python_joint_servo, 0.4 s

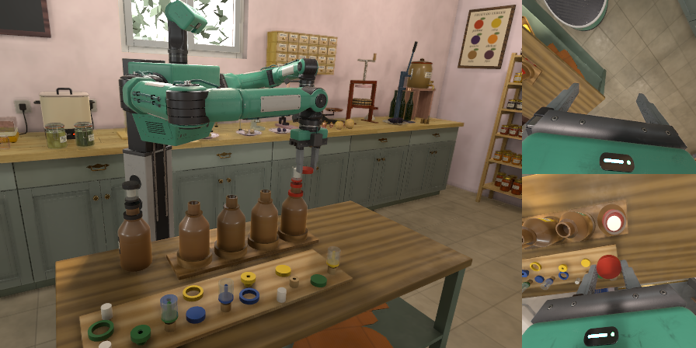R joints 91 32 -88 88 -90 92 -90, 647 -149 287, 1 0 -100, 56 83 0, 44. L joints 116 74 -101 119 103 -99 45, 462 385 381, 0 0 -100, 0 100 0, 110. Torso joints 677. Base. Camera 929 -1141 578, -38 87 -30, 91 41 4
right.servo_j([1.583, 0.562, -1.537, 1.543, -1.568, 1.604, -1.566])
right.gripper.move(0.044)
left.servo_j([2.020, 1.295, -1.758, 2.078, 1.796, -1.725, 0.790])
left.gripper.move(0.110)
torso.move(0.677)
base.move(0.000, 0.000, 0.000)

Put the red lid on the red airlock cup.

right.servo_j([1.621, 0.502, -1.533, 1.643, -1.527, 1.625, -1.413])
right.gripper.move(0.034)
left.servo_j([2.019, 1.294, -1.757, 2.078, 1.796, -1.724, 0.791])
